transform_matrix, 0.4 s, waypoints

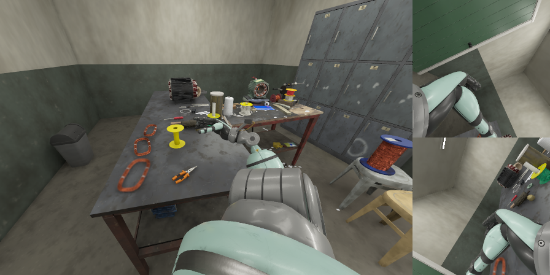R 342 -526 257, 77 63 10, 63 -78 0, 86, tips 15 -12 123, 18 105 124, 4 72 117, -12 77 120. L 470 65 294, 37 -91 17, -93 -36 10, 96, tips 15 12 123, 21 -106 124, 4 -106 125, -13 -107 122. Camera 87 -81 501, 38 -77 -51, -90 -44 1
right matrix: -0.079 0.630 0.773 0.342 -0.063 -0.777 0.627 -0.526 0.995 0.000 0.101 0.257; gripper: 0.086; thumb: 0.015 -0.012 0.123; index: 0.018 0.105 0.124; middle: 0.004 0.072 0.117; ring: -0.012 0.077 0.120
left matrix: 0.033 -0.928 0.372 0.470 0.198 -0.359 -0.912 0.065 0.980 0.104 0.172 0.294; gripper: 0.096; thumb: 0.015 0.012 0.123; index: 0.021 -0.106 0.124; middle: 0.004 -0.106 0.125; ring: -0.013 -0.107 0.122

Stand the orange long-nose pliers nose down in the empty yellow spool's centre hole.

right matrix: -0.080 0.630 0.773 0.342 -0.064 -0.777 0.627 -0.526 0.995 0.000 0.102 0.257; gripper: 0.072; index: 0.015 0.106 0.124; middle: 0.006 0.043 0.075; ring: -0.010 0.040 0.068
left matrix: 0.033 -0.928 0.372 0.470 0.198 -0.359 -0.912 0.065 0.980 0.103 0.172 0.294
